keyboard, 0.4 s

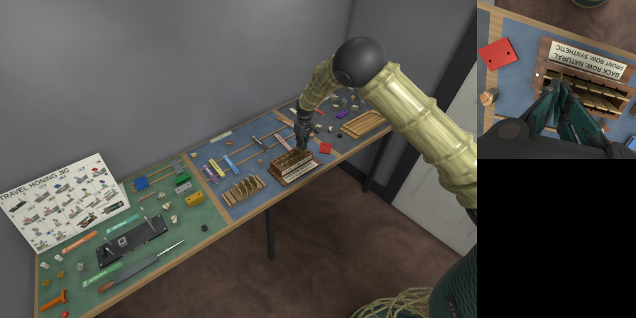R 227 848 911, 0 100 0, -85 0 -53, 3. Base. Camera 954, -8 71 70, 99 11 0

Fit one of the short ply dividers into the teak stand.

> f17 x3
